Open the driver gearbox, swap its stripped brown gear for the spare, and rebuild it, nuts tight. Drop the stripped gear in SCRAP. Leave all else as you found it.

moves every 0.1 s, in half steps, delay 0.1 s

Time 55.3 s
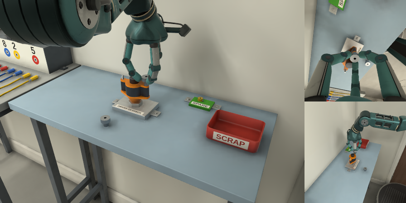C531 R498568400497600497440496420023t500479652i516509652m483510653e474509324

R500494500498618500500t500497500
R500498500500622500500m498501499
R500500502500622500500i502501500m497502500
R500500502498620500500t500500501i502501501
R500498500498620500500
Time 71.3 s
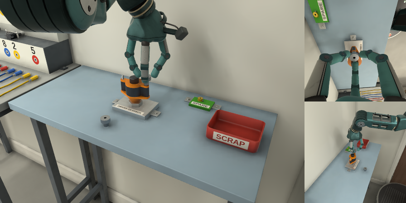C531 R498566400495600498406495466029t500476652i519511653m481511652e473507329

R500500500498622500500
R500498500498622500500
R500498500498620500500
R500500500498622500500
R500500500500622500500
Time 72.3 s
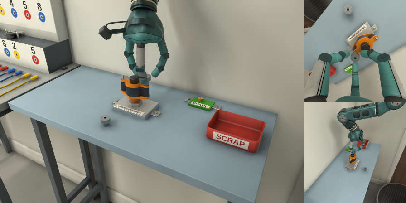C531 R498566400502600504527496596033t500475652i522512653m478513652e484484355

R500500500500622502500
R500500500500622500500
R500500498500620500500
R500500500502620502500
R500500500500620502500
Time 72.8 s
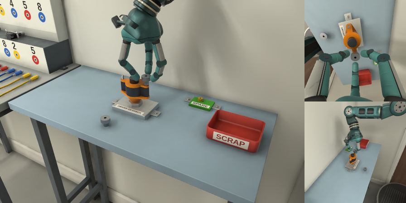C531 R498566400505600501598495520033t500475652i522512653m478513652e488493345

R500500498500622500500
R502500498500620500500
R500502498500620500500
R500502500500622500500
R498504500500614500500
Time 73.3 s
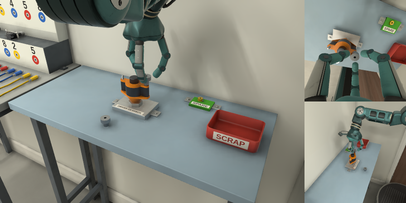C531 R498566400503600496563495422033t500475652i522512653m478513652e483505329

R498506500502600500500
R500506500502576500500
R500504500500552500500
R500502500500530500500
hold
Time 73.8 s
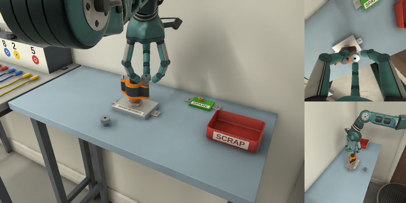C531 R498567400499600496496496400033t500475652i522512653m478513652e477509322

hold
hold
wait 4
R500502500t500505500i496497500m504498500
hold
Rt500505500i496497500m504498500
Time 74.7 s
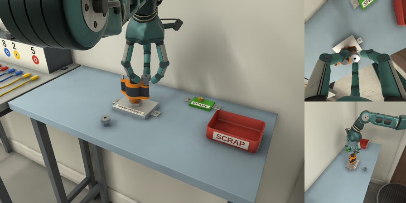C531 R498568400499600496494496400029t500478652i520512653m480512652e477509322

R500500500500498500500t500505500i495497500m504497500
R500500500500494500500t500499500i495497500m504498500
R500500498500488500500t500499500i498499500m505497500
R500500500500472500500t500507497i493496496m507496496
R500500500500450500500t500514494i486492491m514492492
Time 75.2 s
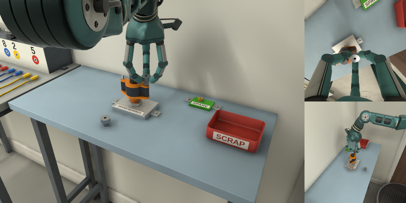C531 R498568400500600496501496400022t500479653i516509653m484509653e477509322

R500500500500418500500t500519491i480488487m519489487
R500500500500394500500m518489489
R500498500500380500500i482489489m517490490
R498498500500378500500t500517492i482489489
R498498500500378500500i482488489
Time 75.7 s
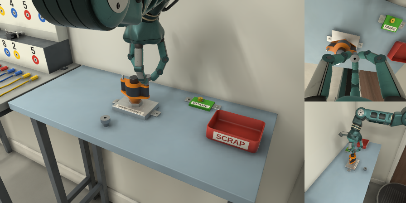C531 R498568400504600497576495435019t500481652i515509652m486508652e483506328

R498498500500378500500
R498498500500378500500i482488488
R498498500500378500500i482488489m517489490
R496498498498378500500i482488489m517489490
R496498498498378500500i482488488m517489489
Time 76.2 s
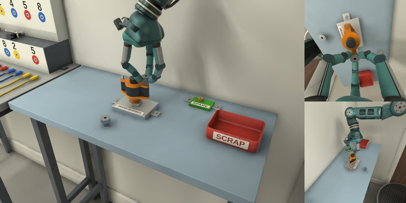C531 R498568400504600502593495537019t500481652i515509652m485508652e489494344

R496498496500378500500i482487488m517489489
R496498496500378498500i482487488m517489489
R496498496500378498500i482487488m517489489
R498498496500376498500i482487488m517489489
R498498496500376498500i482487489m517488489
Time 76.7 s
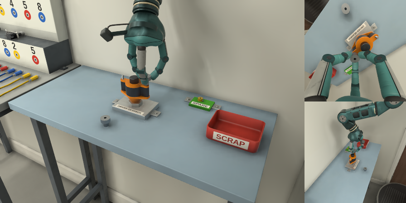C531 R498568401499600505509495599019t500482652i515508652m485509652e485483356

R498498496500376498500i482487489m517488489
R498498496502378498500i483487489m517488489
R500500496502378498500i483487489m517488489
R500498496502376498500i483487489m517488489
R500498496502376498500i483487489m517488489
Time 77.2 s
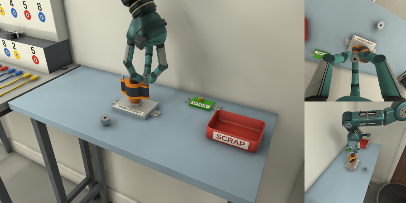C531 R498568401495600502416495554018t500481652i514508652m485509652e476495346

R500498496502376498500i483487489m517488489
R500498498504378498500i484487489m517488489
R500498498504376498500i484487489m517488489
R500498498504378500500i484487489m516488490
R502498498504390500500i484487489m516488490
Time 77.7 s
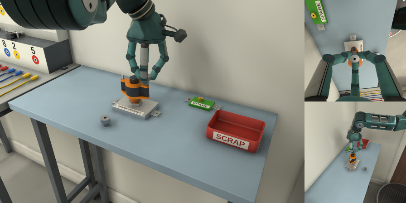C531 R497568400496600496414494449018t500481652i514508652m485509652e473506330

R502498500504408500500i484487489m516488490
R502498500504444500500i484486489m516488490
R502498500504478500500i484486489m516487490
Ri484486489m516487490
Ri484486489m516487490
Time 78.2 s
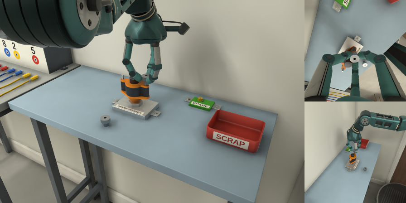C531 R498568400498600496454495411018t500481652i514508652m485509652e475509323

Rt500513494i488489492m512490492
R500498500500502500500t500504498i496496498m504496498
R500498500500506500500t500499500i501500500m499500500
R500496500500522500500t500499500
R500496500500544500500t500499500i501501500m499501500
R500496500500576500500t500498500i502501500m499501500
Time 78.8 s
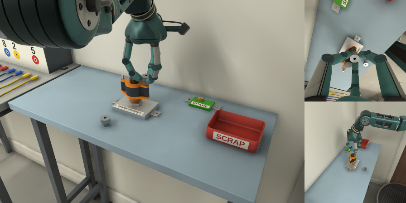C531 R498567400498600496448496415022t500479653i516509653m483510652e475509323

R500496500498604500500t500496500i505503500m496502500
R500496500498618500500t500496499i505503500m495503499
R500498502500620500500t500498500m496502500
R500500502500620500500m498501500
R500500500500622500500
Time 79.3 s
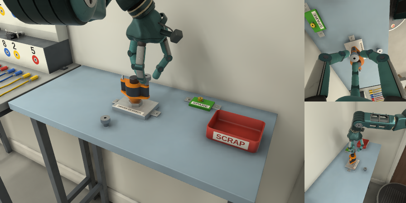C531 R498567400495600499401495487033t500474652i521512652m479512652e473505333

R500498500498622500500
R500498500498622500500
R500498500498622500500
R500500500500620500500
R502498500500620500500
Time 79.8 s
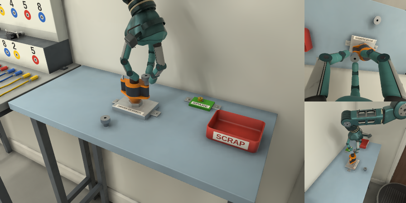C531 R497567400497600504444495583033t500475653i521512652m478513652e478492349

R500498500500620500500
R502498500498622500500
R502500500500622502500
R502500502500622502500
R500502498500620502500
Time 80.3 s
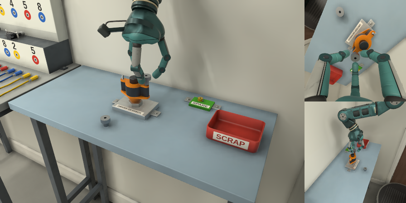C531 R498566400503600504547495588033t500475653i521512652m478513652e487485354

R500500500500620500500
R500500498500622500500
R500500500500622500500
R500500498500620502500
R500500498500620500500
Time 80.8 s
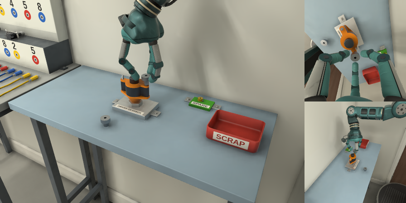C531 R498567400505600499600495498033t500475653i521512652m478513652e487497340

R500500498500620500500
R500502500500620500500
R500502500502618500500
R498504500502608500500
R498506500502590500500
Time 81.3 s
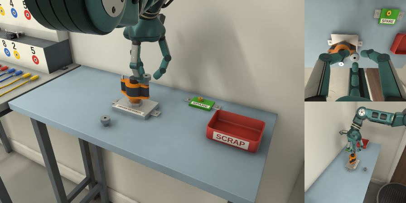C531 R498567400502600495545495411033t500475653i521512652m478513652e481507326

R500504500500564500500
R500502500500540500500
R500500500500520500500
hold
hold
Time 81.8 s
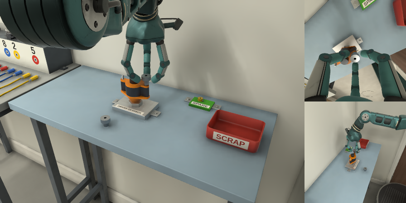C531 R498567400499600496494496400033t500475653i521512652m478513652e477509322

hold
R498502500t500506500i496497500m504498500
hold
R500500500500498500500t500506500i496497500m504498500
R500500500500496500500t500501500i495497500m504498500
R500500498500494500500i495497500m504498500
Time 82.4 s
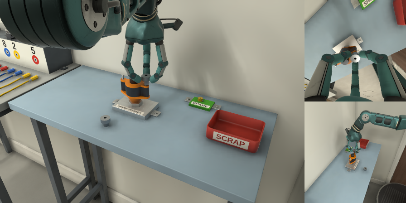C531 R497568400499600496494496400025t500479653i518510653m482511652e477509322

R500500498500490500500i499500499m504498500
R500500500500472500500t500503499i498499499m501500500
R500500500500450500500t500509496i490494495m508496496
R500500500498418500500t500514494i484491492m514492492
R500500500500394500500i484491491
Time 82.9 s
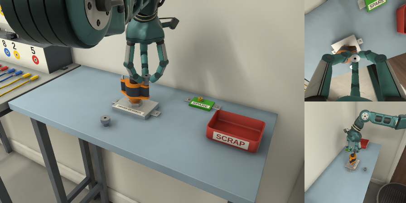C531 R497568400501600496515496401021t500480653i516509653m484509653e478509323

R500498500500380500500t500513494i484490491m514492492
R500498500500378500500t500514494i482489490m516491491
R500498500500378500500t500516492i480488488m518490489
R498498500500378502500i479488487m519489488
R498498500500378500500t500516492
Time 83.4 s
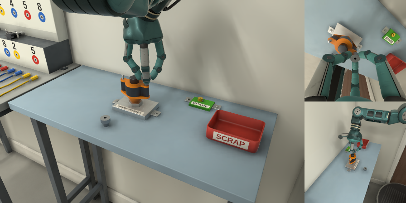C531 R498568400505600498593495463019t500481652i515509652m485509652e485502334

R498498500500378500500
R498498500500378500500
R496498500500378500500
R498498498498378498500
R498498498498378498500
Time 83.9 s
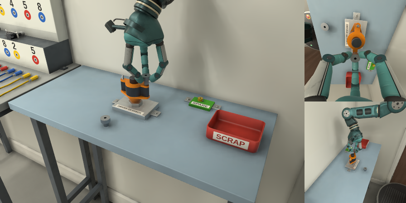C531 R498568400503600504575495566019t500482652i516509652m485508651e488488351

R498498498500376498500
R498500498500376500500
R498500498500378498500
R496500498500378498500
R498502498500376496500
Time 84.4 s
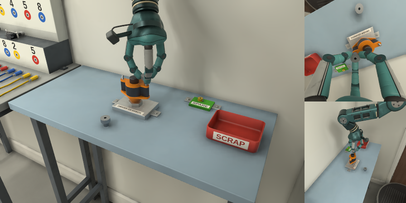C531 R498567400498600504477495597019t500482652i515509652m485508651e481487354

R498502498500376496500
R498502498500376496500m518490489
R498500498500376494500
R498500496500378494500
R498500496502376494500
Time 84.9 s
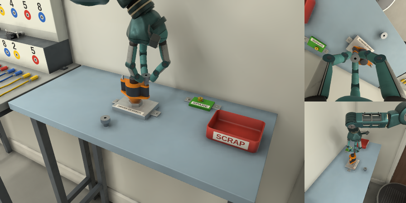C531 R498567401496600500403497523019t500482652i515509652m485508651e474501340

R498500496504378496500
R500500496504380498500
R502500498504390498500
R502498498504406498500
R502494500504444500500i479487487m518491489
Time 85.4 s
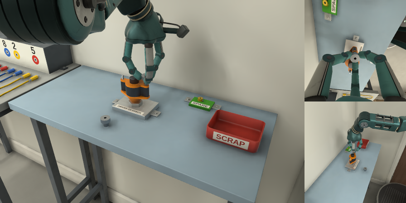C531 R497567400499600498433498426019t500481652i515509652m486508651e473509323

R502492500504478500500m518491489
R500484500m518491489
R500478500t500511495i485491492m512494494
R500476500i485491492m512494494
R500478500t500512495i483490491m514494493
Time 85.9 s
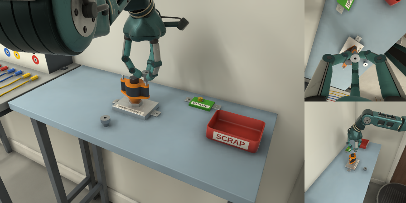C531 R497565400500600500454500411019t500481652i516509652m486508651e474510320

Rt500514494i481488489m516493492
Rt500515493i479487487m518492490
Rt500511495i484490491m513494494
Ri484490491m513495494
R500498500i484490491m513495494
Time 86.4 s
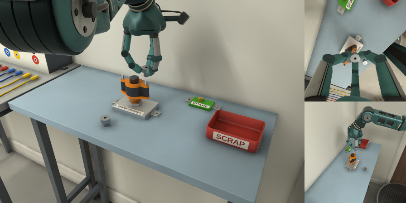C531 R497562400500600500454500411019t500481652i516509653m485508651e474510320

Ri484490491m513494493
R494498490i484490491m513494493
R484500472i484490491m513494493
R471504446i484490491m513495493
R457506422i484490491m513495494
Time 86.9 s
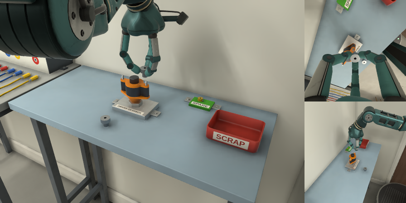C531 R496562398500600500454500411019t500481652i516509653m485509651e473511318

R453522416i484490491m513495494
R459546424t501512494i483489490m514494493
R471572446t501514494i481488489m516493492
R482594468t501515493i479487487m518492490
R492594486t501514494i481488489m516493492
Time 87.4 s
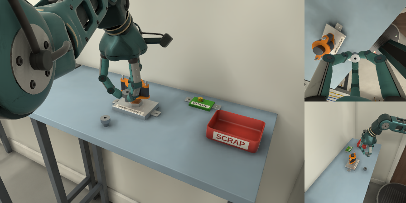C531 R486571379500600500454500411019t500481652i516509653m485509652e468515298

R496578494t501515493i480487487m518492490
R500554500t501516492i479487486m519492489
R500536500500500500500i479487486m519492489
R500520500t501516492i479487486m519492489
Rt501511495i485490492m513495494
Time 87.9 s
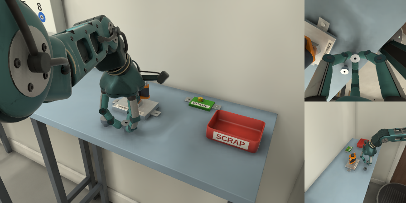C531 R485589377500600500454500411019t500481652i515509652m485508651e468515298

R500500500t501511495i485490492m513495494
Rt501511495i484490491m513495494
Rt501511495i484490491m513495494
Rt500506498i492495496m507498497
Rt500501500i499500500m501500500
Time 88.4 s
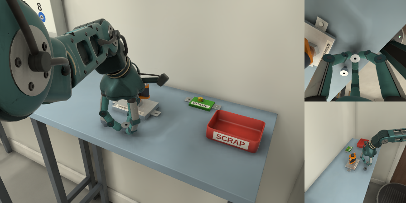C531 R485590377500600500454500411019t500481652i516509652m485509652e468515299

Rt500499500i501500500m499500500
Rt500499500i501501500m499501500
Rt500498499i502501499m498501499
Rt500497500i502501500m498501500
Rt500491499i508505500m492504500
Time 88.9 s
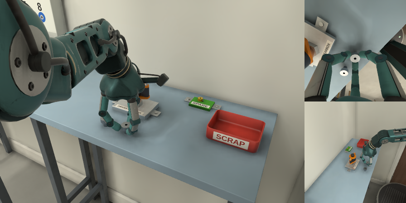C531 R485590377500600500454500411024t500479653i518510653m483510652e468515299

Rt500487500i512507500m488507501
R502490500t500487500i513507500m487508501
R502476500
R500458500
R500438500
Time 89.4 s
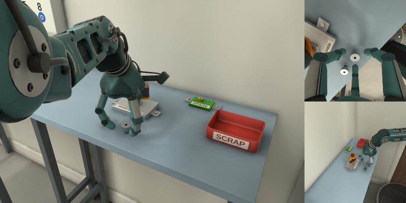C531 R485588377500600500454500411054t500464653i531518653m470517653e468515298

R500420506500502500500
R502406516500504500500
R506408534500504500500
R509428556498504500500
R513456578498504500500
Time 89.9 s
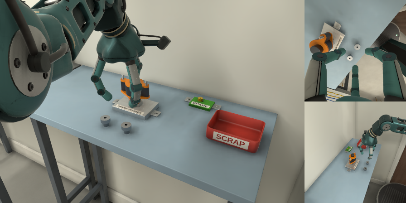C531 R486567380500600501452501412058t500463653i532519653m468518653e468515300

R515480596
R515502594500502500500
R513518578
R508532548502502500500
R504542522
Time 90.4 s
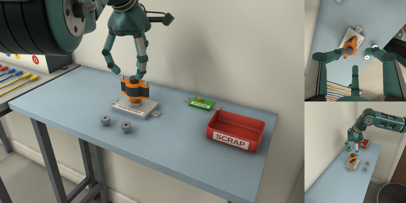C531 R489563402500600499450499413058t500463653i532519653m468518653e471510322

R500548504
R500548498
R500546500
R500542500500500500500
R500530500
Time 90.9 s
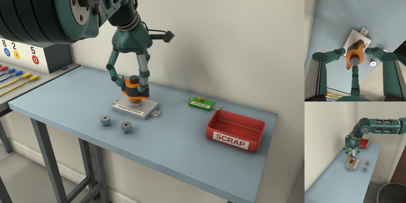C531 R490575405500600500450500414058t500463653i532519653m468518653e472509325

hold
R500504500
hold
hold
Rt500505500i495497500m505497500
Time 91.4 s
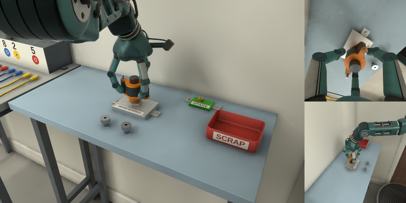C531 R489579405500600500450500414058t500463653i532519653m468518653e472508326

hold
Rt500505500i495497500m505497500
Rt500505500i495497500m501500500
Rt500501500i495497500
Rt500503499i496498499m505497499
Rt500509496i489494495m513493495
Rt500516494i483490492m519489492
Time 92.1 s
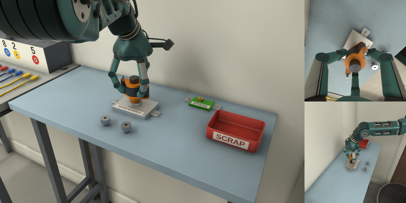C531 R490579405500600500450500414047t500467653i527515653m472516653e472508326

R500492500t500517494i481489491m520488491
R500480500
R500462500
R500446500
R500438500
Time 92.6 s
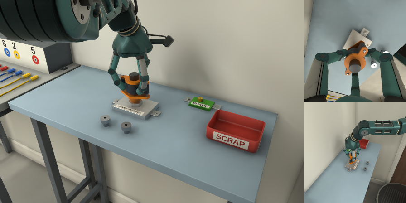C531 R490575405500600500450500414044t500469652i526515652m474515652e472509325

R500444500
R500460500
hold
R500494500
hold
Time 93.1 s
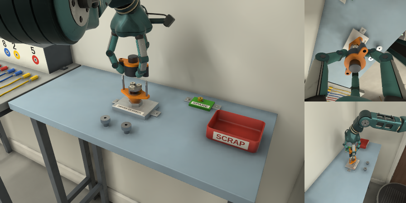C531 R489564405500600500450500414044t500469652i526515652m474515652e472509324

hold
hold
R510498492
R522498480i482488491m518488491
R540498464i482488491
R554498451500502500500i482488492m518488492
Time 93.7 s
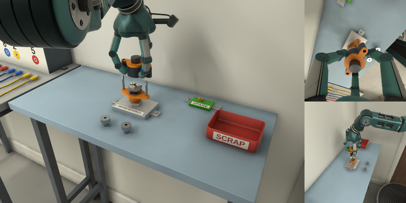C531 R492564402500600500450500414044t500469652i525515652m474515652e472509323

R565498439500506500500i482488492m518488492
R571500431500508500500i483488492m518488492
R569514435500510500500i483488492m518488492
R561532443500510500500i483488492m518488492
R544560460500510500500i483488492m518488492
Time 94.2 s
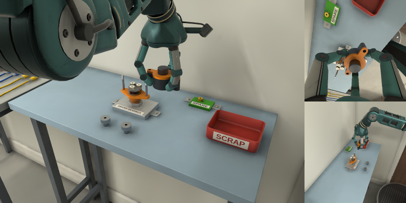C531 R509566387499600500444500417044t500469652i525515652m474515652e475513312

R528582474500510498500i483488492m518488492
R514586486500510498500i483487492m518488492
R504576494i483487492m518488492
R500558500500504500500i483487492m518488492
R498542500i483487492m518488492
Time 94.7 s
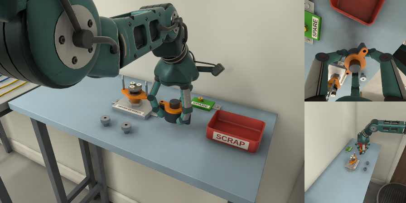C531 R515586381500600500438500421044t500469652i525515652m474515652e476513309

R500528502i483487492m518488492
R500520500i483487492m518488492
Ri483487492m518488492
Ri483487492m518488492
Ri483487492m518488492
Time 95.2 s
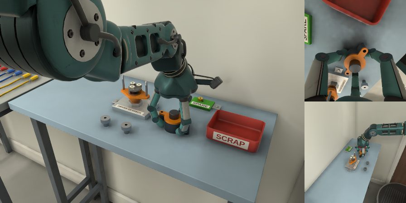C531 R515592382500600500438500422044t500469652i525515652m474515652e477513312

Ri483487492m518488492
R500500500t500512496i487490494m514491494
Rt500504499i495496499m505497499
R500500500500498500500t500499500i501500500m499500500
Rt500499500
R500500500500500500500t500498500i501501500m499501500
Rt500498500i502501500m498501500
R500496500t500498500i502501500m498501500
R500484500
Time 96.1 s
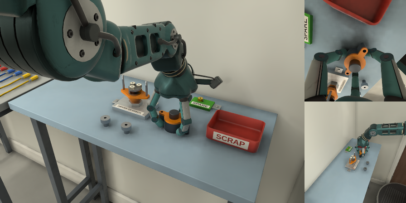C531 R515592382500600500438500421049t500466652i528516653m472516653e477513312

R500468500i502501500m498501500
R500450500i502501500
R500434500
R496416504500498500500
R488404510500494500500
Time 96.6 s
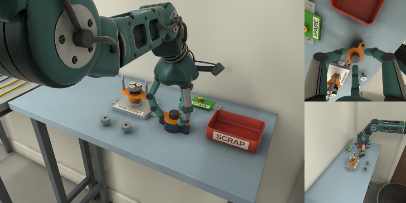C531 R515582382500600500438500421054t500465652i530517653m469518653e476513309

R470414526498492500500
R452436544498490500500
R433464563498488500500
R421484575500486500500
R419500575500488502500
